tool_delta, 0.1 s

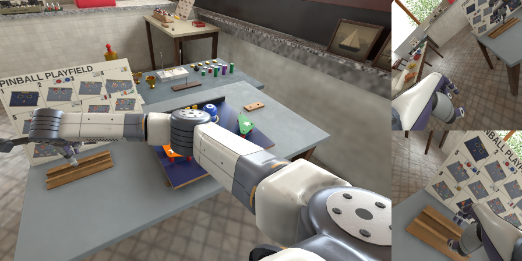R -398 473 426, 0 100 0, -50 0 87, 41, tips 15 19 124, 23 77 125, 6 73 125, -10 41 61, -21 40 55. L -551 328 -114, 0 100 0, 56 0 -83, 18, tips 15 -24 124, 15 -70 125, 6 -44 74, -10 -40 66, -21 -39 59. Base. Head -40 40. Camera 1336, 0 65 76, 100 0 0

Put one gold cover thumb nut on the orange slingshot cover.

R500500449500500500517t500492500i500506500m500511500r500499505l500499503 L500500500500500500499t500500500i499500500m500500500r500500500l501500499 B500500500
